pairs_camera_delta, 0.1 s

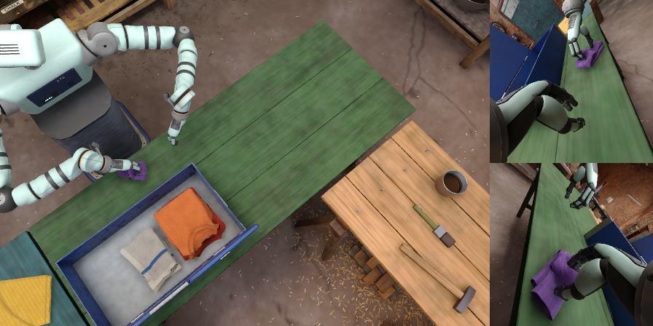R -456 27 1497, 6 31 95, 100 -5 -5, 44, tips 13 11 105, 17 68 105, 3 68 106. L -273 -105 1499, -2 31 95, 34 -89 30, 24, tips 13 -21 104, 18 -58 106, 3 -58 105. Base. Camera 1470, 2 -31 -95

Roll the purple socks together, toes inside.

R: position x=+0 y=-1 z=-2 rotation rx=+0.2 ry=-5.7 rz=+1.9 grip=-1 thumb thumb_x=+0 thumb_y=+0 thumb_z=+0 index index_x=+0 index_y=+0 index_z=+0 middle middle_x=+0 middle_y=+0 middle_z=+0 | L: grip=-1 thumb thumb_x=+0 thumb_y=+0 thumb_z=+0 index index_x=+0 index_y=+0 index_z=+0 middle middle_x=+0 middle_y=+0 middle_z=+0 | base forward=+0 left=+0 turn_left=+0.0
